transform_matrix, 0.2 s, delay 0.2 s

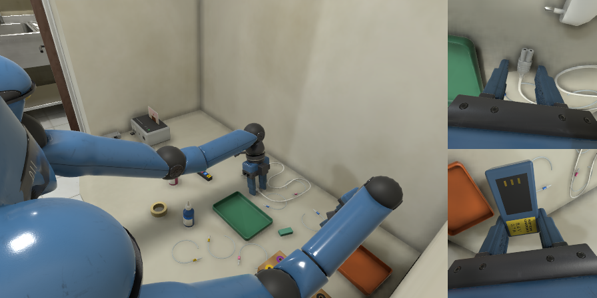R 746 -193 123, 36 31 -88, 11 92 37, 47. L 716 124 17, 1 -23 -97, 100 0 1, 44. Base. Camera 108 -376 721, 54 63 -57, 78 -63 4
right matrix: -0.927 0.106 0.361 0.746 0.227 0.922 0.313 -0.193 -0.299 0.372 -0.879 0.123; gripper: 0.047
left matrix: 0.004 1.000 0.006 0.716 0.973 -0.002 -0.231 0.124 -0.231 0.007 -0.973 0.017; gripper: 0.044
base: 0.000 0.000 0.000

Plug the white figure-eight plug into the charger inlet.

right matrix: -0.927 0.106 0.360 0.746 0.228 0.922 0.313 -0.193 -0.299 0.372 -0.879 0.123; gripper: 0.037
left matrix: 0.004 1.000 0.007 0.716 0.973 -0.002 -0.231 0.124 -0.231 0.007 -0.973 0.018; gripper: 0.000
